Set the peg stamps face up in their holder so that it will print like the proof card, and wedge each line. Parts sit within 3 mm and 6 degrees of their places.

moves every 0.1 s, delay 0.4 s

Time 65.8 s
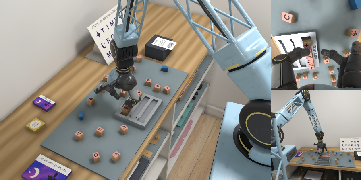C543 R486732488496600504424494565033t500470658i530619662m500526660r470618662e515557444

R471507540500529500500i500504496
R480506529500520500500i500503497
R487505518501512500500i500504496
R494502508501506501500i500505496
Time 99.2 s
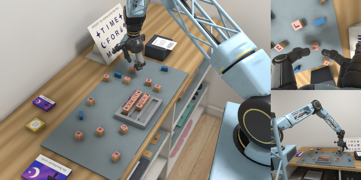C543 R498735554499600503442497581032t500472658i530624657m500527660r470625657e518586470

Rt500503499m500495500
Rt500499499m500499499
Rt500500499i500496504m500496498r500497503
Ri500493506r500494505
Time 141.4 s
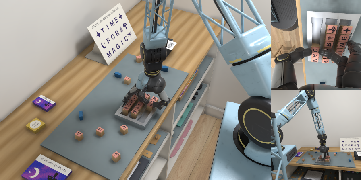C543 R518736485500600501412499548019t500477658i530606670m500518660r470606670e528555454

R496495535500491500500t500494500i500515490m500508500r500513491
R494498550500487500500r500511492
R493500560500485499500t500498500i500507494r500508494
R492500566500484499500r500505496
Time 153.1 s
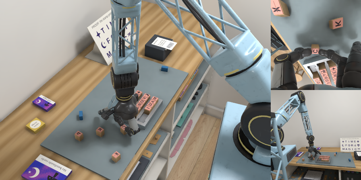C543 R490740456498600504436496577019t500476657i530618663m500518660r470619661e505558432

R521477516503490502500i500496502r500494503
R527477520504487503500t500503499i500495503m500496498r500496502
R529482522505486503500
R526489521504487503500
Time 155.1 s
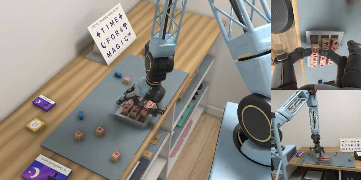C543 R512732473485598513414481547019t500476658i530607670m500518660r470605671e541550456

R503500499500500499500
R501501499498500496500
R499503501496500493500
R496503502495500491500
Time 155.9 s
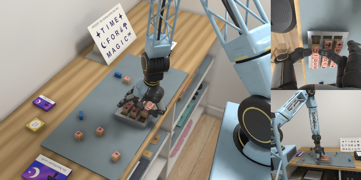C543 R512735473492599508413489548019t500476658i530607670m500518660r470605671e534552454

R502503502500500502500
hold
R501501500500500501500
hold
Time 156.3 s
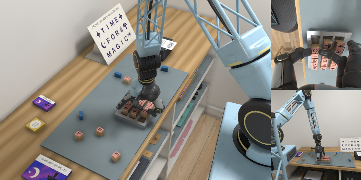C543 R512735474500600504412498548019t500476658i530607670m500518660r470605671e522553447

hold
hold
Rt500502499i500499501m500496498
R500499500t500501500i500499500m500499500
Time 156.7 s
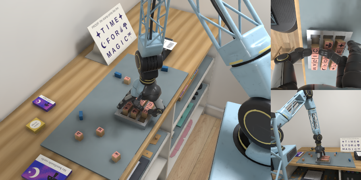C543 R512736475498600504412496548019t500476658i530607670m500518660r470605671e525554449

R500497500t500499500i500500499m500501500
R500496500i500501499
R498493497500502500500t500498500m500502500
R496491493499506500500t500496500i500507496m500505500r500508495
R492491485499515500500t500494500i500512492m500508500r500512492
R488494476500524500500t500494500i500514490m500508500r500515490
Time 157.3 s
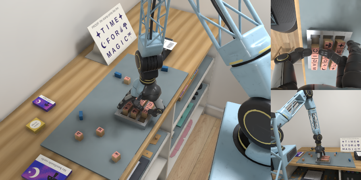C543 R512736475498600504412496548019t500476658i530605671m500518660r470605671e525554449

R482498466500533500500t500497500i500511492r500511492
R478499459500539500500i500507494r500508494
R477500457500542500500
R477500456500542501500i500502498
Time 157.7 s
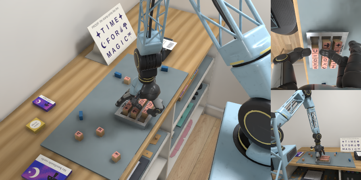C543 R510733472498600504417496556027t500473658i530612667m500522660r470611667e524551445

R478500459500539501500r500501499
R480500462499536500500
R481501465499534500500
R481502466500533500500
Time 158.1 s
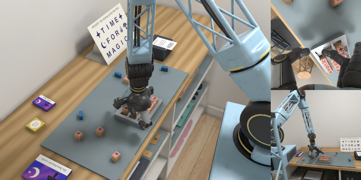C543 R502732457500600504456496590035t500470658i530623658m500528660r470624658e512550431

R483502468500531500500
R483503467500531500500
R483506467500532500500
R485507472501527500500
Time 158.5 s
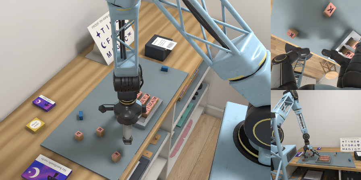C543 R494732441501600504508496600035t500470658i530625657m500528660r470624657e502550413

R490506480501518500500
R494502490500510500500
hold
hold
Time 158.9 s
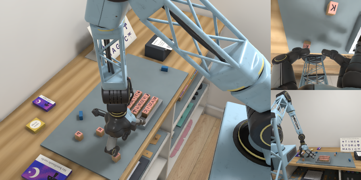C543 R487733428502600503551496586035t500470658i530625657m500528660r470625657e493553393

hold
R500507500t500502500m500498500
R500513499t500505500m500495500
R500514500m500495500
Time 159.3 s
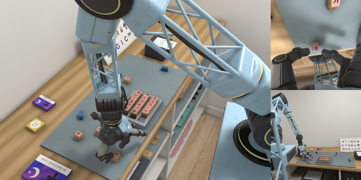C543 R484735422503600503566496575035t500470658i530625657m500528660r470625657e490556384

R500509500t500504500m500495500
R500504500500500501500t500503500m500495500
Rt500503500m500495500
Rt500503500m500495500
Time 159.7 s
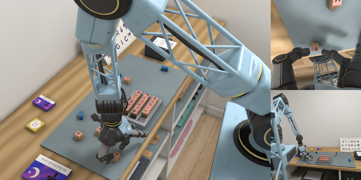C543 R484737422503600503566496575032t500471658i530625657m500526660r470625657e489558387

Rt500500499m500495500
Rt500500499i500499501m500498499r500499501
Rt500501498i500493506m500496497r500495504
Rt500502499r500493506
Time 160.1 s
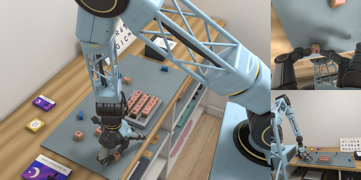C543 R484740422503600503566496575022t500475658i530625657m500520660r470625657e488559392

Rt500504499i500492506m500496498r500493506
R500497500i500492506m500497499r500492506
R501493501500499500500t500503499i500492506r500493505
R504486506501493499500i500492505m500496499
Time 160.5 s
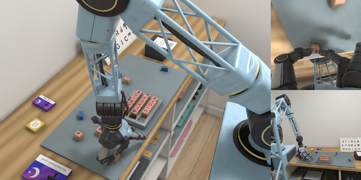C543 R484740422502600503566496575020t500475658i530623658m500518660r470623658e488559392

R508480514501484499500i500493505r500494504
R513476524502473498500
R518477532502465498500
R519482534503462498500i500498501r500497502
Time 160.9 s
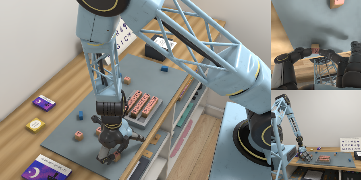C543 R484739423502600503566496575019t500476658i530613666m500518660r470614666e489558391

R518489532503464498500
R517493530503467498500
R515497526503470499500
R513498523503474500500
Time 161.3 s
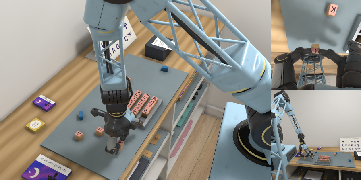C543 R489730431503600506537493593019t500476658i530607670m500518660r470609669e495551393

R513500523502476500500
R512500522502476500500
R513502522502475500500
R514502523502474501500
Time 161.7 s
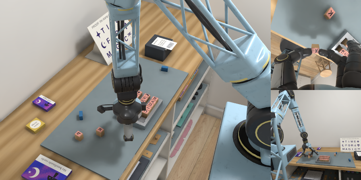C543 R495727443501599511489489599019t500476658i530605671m500518660r470607671e505546409

R514503523502474501500
R513505524502474502500e528504539
R513508524502474502500e527508540
R514511524502473502500
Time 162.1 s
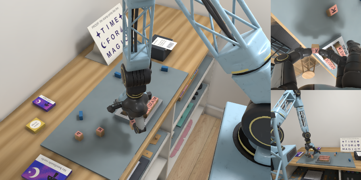C543 R500727452497599514456486589019t500476658i530605671m500518660r470607671e514545424

R513510521501478501500
R509507514501485501500
R503503506
R501501503500498501500
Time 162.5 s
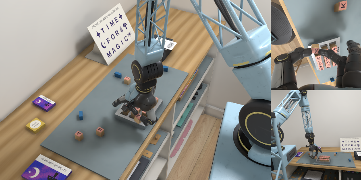C543 R505729461490598514427483566019t500476658i530605671m500518660r470607671e524546439

hold
hold
hold
hold
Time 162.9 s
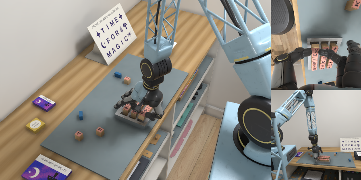C543 R509732468486598513414481547019t500476658i530605671m500518660r470607671e532549450

R500502501499500500500
R501504502498499500500
R501504502
R501502501499500500500
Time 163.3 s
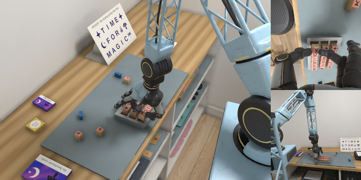C543 R509732468485598513414481547019t500476658i530605671m500518660r470607671e533550451

R502501499
R503501498499500498500
R502502500498500496500
R498502501497500493500
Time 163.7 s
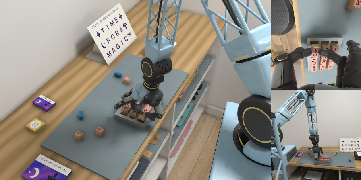C543 R509733469485598511414482547019t500476658i530605671m500518660r470607671e534551453

R496503502495500491500
R496503503494500490500
R498503504
R500502503
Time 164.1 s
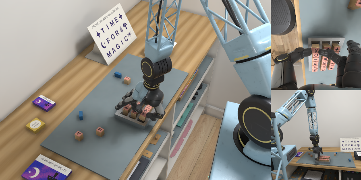C543 R510734468487599509413484547019t500476658i530605671m500518660r470607671e533551452

R502502502500500501500
R501502501500500502500
hold
hold
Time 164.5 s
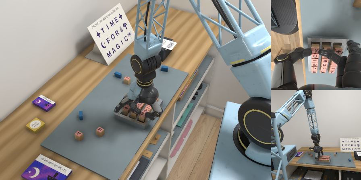C543 R509735469498600503412497548019t500476658i530605671m500518660r470607671e525553448

hold
R500500500
hold
Rt500501500m500498499
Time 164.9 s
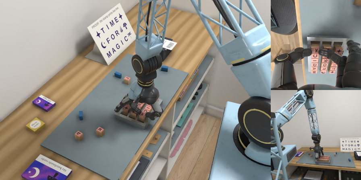C543 R509736470497600503412496548019t500476658i530605671m500518660r470607671e526553450

Rt500500499m500499500
R500498500t500499500m500501500
R500497500
R501495501t500498500m500502500
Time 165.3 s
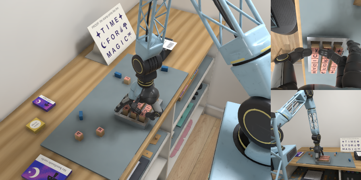C543 R509736470497600503412496548019t500476658i530605671m500518660r470607671e527553450

R502492504t500496500i500509494m500506500r500509494
R505491514500499500500t500493500i500514490m500509500r500513491
R509493527500498500500t500490501i500515489m500511499r500513490
R514497541499496500500t500493501i500511492r500510492
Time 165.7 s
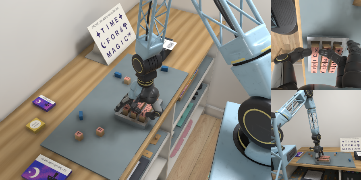C543 R509735470497600503412496548020t500476658i530605671m500518661r470607671e527553450

R517499553500495500500t500497500i500507495m500505500
R521500560500495500500r500504496
R521500563500496500500i500501499
R522500563500495500500
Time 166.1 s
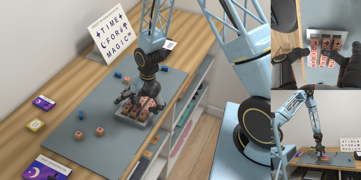C543 R512732477497600503411496546037t500468658i530619661m500528660r470619662e531551451

R522500563500495500500i500502498
R521499562501495500500r500501499
R521500562501495500500
R521501562501495500500i500503497
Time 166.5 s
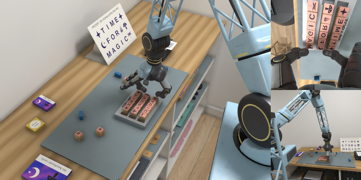C543 R520732501497600502408497540041t500467658i530623659m500531660r470623658e543555463

R522503563500495500500
R520505559500496501500
R518508553501496501500
R514509541501497500500
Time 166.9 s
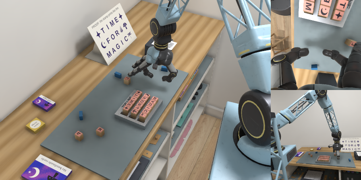C543 R528732526497600501405497533041t500467658i530622659m500531660r470624657e555561473

R510507528501498500500
R505504515501499500500
R502501506
hold
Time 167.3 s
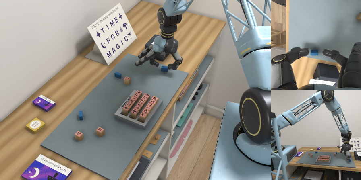C543 R536735549497600501404497526041t500467658i530622659m500531660r470624657e566572483

hold
hold
R500506500
R500512499500499500500
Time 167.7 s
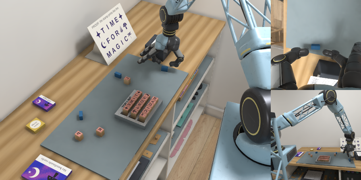C543 R538736555497600501403497525041t500467658i530622659m500531660r470624657e568578486

R500514499
R500510500
R500505499
hold
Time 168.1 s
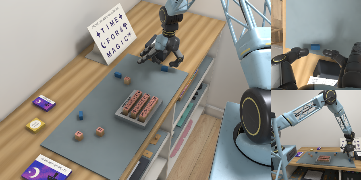C543 R538738555497600501403497525041t500467658i530622659m500531660r470624657e568578487

hold
hold
Rt500504500i500502498m500496500
Rt500506500m500495500
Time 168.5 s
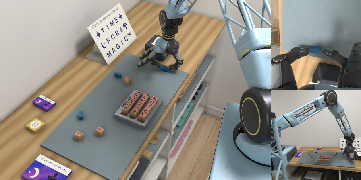C543 R538741555497600501403497524041t500467658i530622659m500531660r470624657e567581488

Rm500495500
Rt500504500i500503497m500495500
Rm500495500
Rt500502500m500495500
Rt500503500m500495500
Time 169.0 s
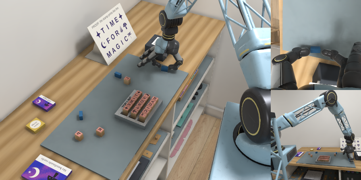C543 R538741555497600501403497524034t500470658i530621660m500527660r470624657e567581488

Rt500499500m500498499r500499501
Rt500501499i500500499m500497498r500496503
Ri500497502r500494505
Rt500503498i500496503m500495498r500494505
Rt500503499i500498501r500494505
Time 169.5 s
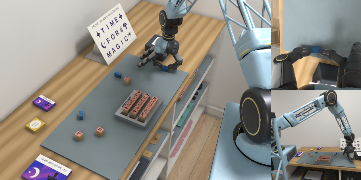C543 R538741555497600501403497524027t500473658i530621661m500523661r470624657e567581488

R500498500i500501499r500494505
R500498500i500502498r500493505
R500497500m500497499r500493505
R500494499i500504497r500493505
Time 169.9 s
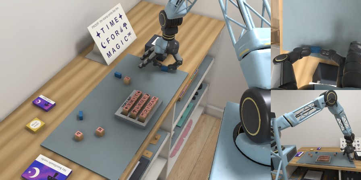C543 R538741555497600501403497524026t500473658i530614666m500522660r470619661e567581488

R497489495501501501500t500503499m500496499r500494504
R493483487
R486478476501502501500
R477476463501503501500
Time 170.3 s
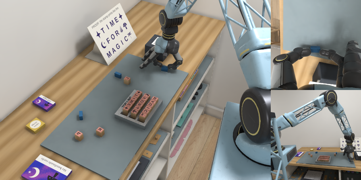C543 R538740555497600501403497524025t500473658i530609670m500521660r470612667e567580488

R472480453502504501500
R468486447502505502500
R467492445502505502500
R466496445502505502500
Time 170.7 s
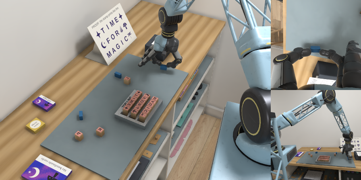C543 R535734550496600502404495526024t500474658i530610669m500521660r470606670e566573484

R466499445502505502500
R467500444501505502500
R467500444501504501500
R467500444502504501500
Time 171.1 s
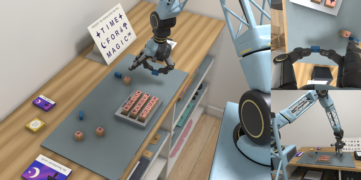C543 R523728530493600506406492532024t500474658i530610669m500521660r470606670e557561473

R466500445502504501500
R468500446502505502500
R470500450502505502500
R473500453502504501500
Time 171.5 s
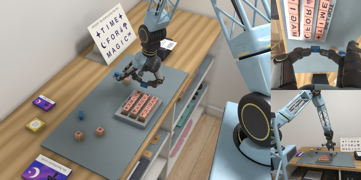C543 R510728508491599510408488538024t500474658i530610669m500521660r470606670e543554462

R477501462502503500500
R483503473502502500500
R491506485
R496509494
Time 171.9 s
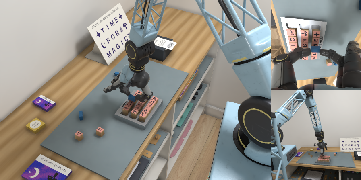C543 R497728486489599514412484544024t500474658i530610669m500521660r470606670e528550448

R500510499
R500509501
R500505501500500501500
hold
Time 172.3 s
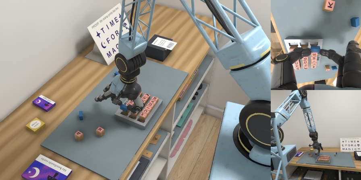C543 R490729474490598517413483546024t500474658i530610669m500521660r470606670e517550437

hold
hold
R500502500501501500500
R501505501502501500500
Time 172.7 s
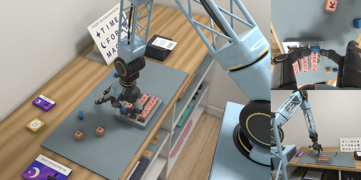C543 R489732474489598516413483546024t500474658i530610669m500521660r470606670e515553439

R501506500
R501505500
R502502499
R502501499500500499500
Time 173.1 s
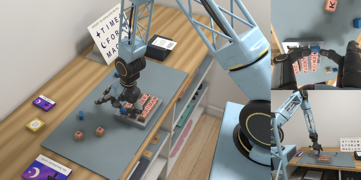C543 R489733475489598517413482547024t500474658i530610669m500521660r470606670e515553439

R501501499499500497500
R499503500497500495500
R498503501495500493500
R497503502495500491500
